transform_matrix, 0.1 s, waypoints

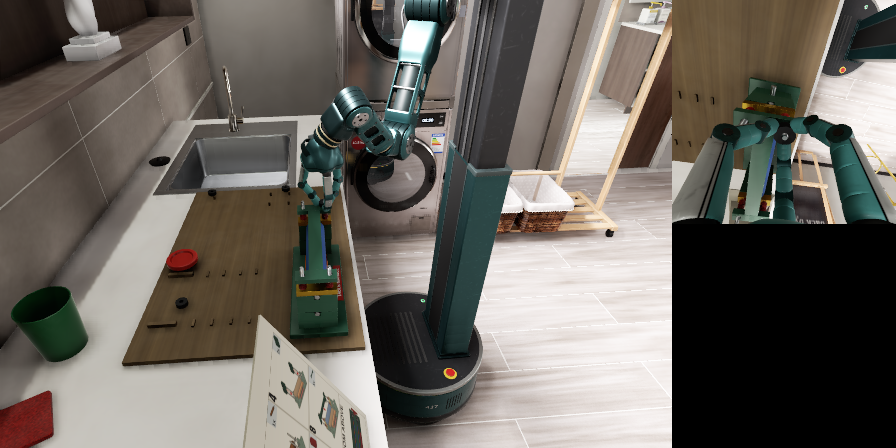R 373 274 176, 0 1 -100, -94 34 0, 18, tips 0 -16 151, 15 9 152, -17 10 152. Base. Camera 410 1110 672, -6 -83 -56, -100 9 -2
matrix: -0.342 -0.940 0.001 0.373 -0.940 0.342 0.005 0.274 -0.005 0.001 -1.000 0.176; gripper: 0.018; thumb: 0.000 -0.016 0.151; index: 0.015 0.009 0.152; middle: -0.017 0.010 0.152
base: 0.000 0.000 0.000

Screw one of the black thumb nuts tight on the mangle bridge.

matrix: -0.324 -0.946 0.002 0.373 -0.946 0.324 0.004 0.276 -0.005 -0.001 -1.000 0.177; gripper: 0.006; thumb: 0.000 -0.016 0.152; index: 0.014 0.009 0.152; middle: -0.016 0.010 0.152
